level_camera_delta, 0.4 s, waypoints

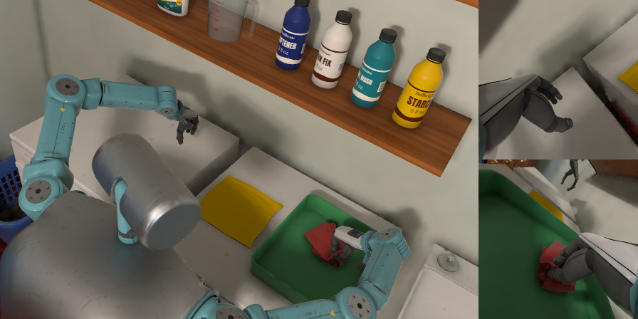R 437 1092 838, -8 99 11, -57 -13 81, 3, tips 15 33 125, 21 50 125, 1 52 126. L -38 1006 1197, 1 100 0, -47 0 -88, 46, tips 15 -17 125, 21 -77 125, 4 -78 125. Base. Camera 1982, 9 67 74, 99 -14 0

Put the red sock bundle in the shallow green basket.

R498491504500500500497t505541480i496474486m503488493 L500501499500500501501t500500500i500500500m500500500 B499501500
